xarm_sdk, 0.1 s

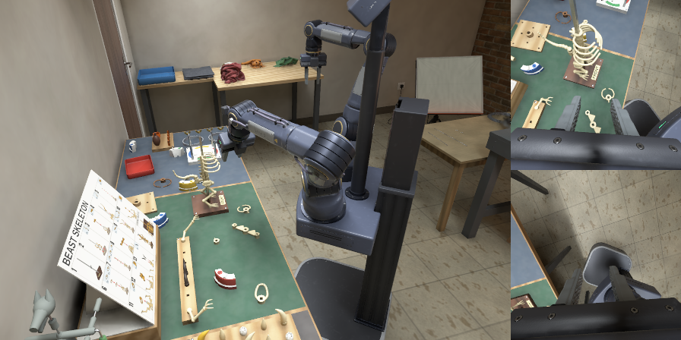R 278 -365 396, 0 -1 -100, -89 -45 0, 40. L 360 249 304, 43 -32 -84, -60 -80 0, 44. Base. Camera -183 1118 849, 40 -76 -51, -90 -44 -5
right.set_servo_cartesian([277.8, -364.9, 396.0, 179.9, -0.6, -63.2])
right.set_gripper_position(312)
left.set_servo_cartesian([360.1, 249.1, 303.9, -179.7, -32.5, -37.1])
left.set_gripper_position(343)
base.move(0.0, 0.0, 0.0)

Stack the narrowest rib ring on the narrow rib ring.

right.set_servo_cartesian([279.7, -368.4, 394.4, 179.8, -0.4, -63.2])
left.set_servo_cartesian([361.8, 245.8, 304.1, -179.6, -32.4, -37.2])
base.move(-0.1, 0.4, -0.1)
